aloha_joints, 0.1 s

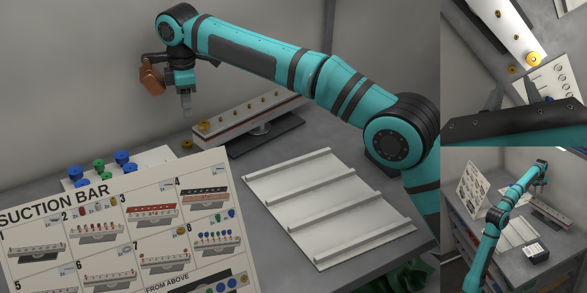R joints -14 32 52 0 95 -46, 935 211 127, 0 0 -100, -86 51 0, 41. Base. Camera -31 877 849, 63 -50 -59, -65 -76 -4
[-0.236, 0.559, 0.916, 0.000, 1.664, -0.797, 0.37, 0.000, 0.000, 0.000]

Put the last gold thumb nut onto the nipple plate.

[-0.237, 0.574, 0.935, 0.000, 1.630, -0.684, 0.37, 0.000, 0.000, 0.001]
